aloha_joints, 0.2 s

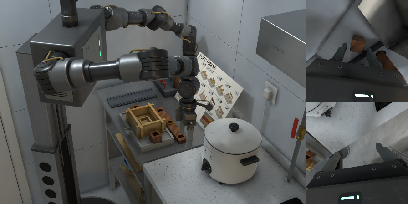R joints 107 5 -122 90 -73 14 150, 541 -143 294, 1 -24 -97, 36 -91 22, 110. L joints 67 57 -112 41 -52 21 62, 443 692 75, 0 0 -100, -36 -93 0, 60. Torso joints 924. Base. Camera 672 -1393 1316, -17 81 -56, 98 21 0
[1.175, 0.999, -1.961, 0.709, -0.900, 0.366, 1.085, 0.54, 1.864, 0.088, -2.129, 1.574, -1.282, 0.251, 2.619, 1.00, 0.924, 0.000, 0.000, 0.000]

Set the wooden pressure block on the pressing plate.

[1.110, 0.942, -1.969, 0.606, -0.850, 0.420, 1.076, 0.54, 1.864, 0.088, -2.129, 1.574, -1.282, 0.251, 2.619, 1.00, 0.924, 0.000, 0.000, 0.000]
